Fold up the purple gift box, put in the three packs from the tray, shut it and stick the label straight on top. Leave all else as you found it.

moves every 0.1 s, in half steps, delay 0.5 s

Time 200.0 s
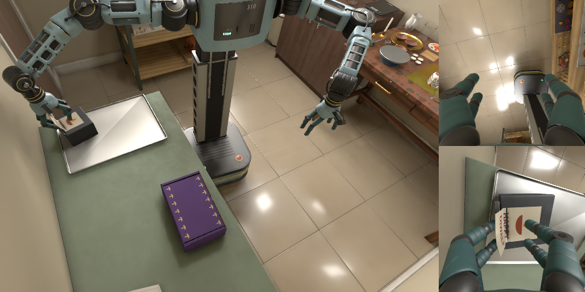C554 R360704424513598512573482566041t518471631i519528631m481528631r481472631e401619468 L612697422500600500404500472104t519560632i519440631m481440631r481560631e641629491

R498498499t500504499i500496499m500495499r500505499
R498500499t500503501i500497501m500497501r500503501
R498500499t500501500i500498500m500498500r500503500
Rt500505499i500492498m500492498r500509498
R498498501t500505500i500496500m500497500r500503500
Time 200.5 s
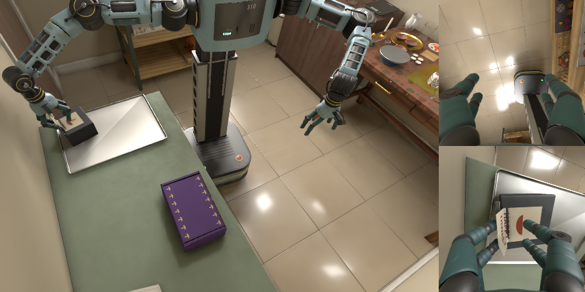C554 R359704424513598512573482566034t518474631i519524630m481524631r481476631e401620468 L612697422500600500404500472104t519560632i519440631m481440631r481560631e641629491

R498500499i500497501m500497501r500504501
R498500499t500503501i500498501m500498501r500502501
R495500497t500504501i500497501m500497501r500504501
R495498497t500505500i500496500m500496500r500504500
R495498497t500503500i500498500m500498500r500501500
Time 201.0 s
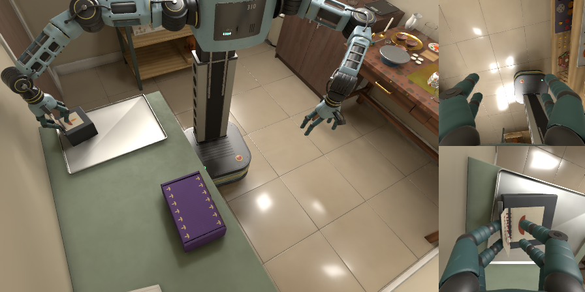C554 R358705423513598512573482566023t518480630i519518630m481518630r481483630e401620466 L612697422500600500404500472104t519560632i519440631m481440631r481560631e641629491

Rt500505498i500493498m500493498r500508497
Rt500502500i500498500m500498500r500501500
Rt500504499i500495498m500495498r500506498
Rt500507497i500491496m500491496r500510496
Rt500508497i500488495m500488495r500512495
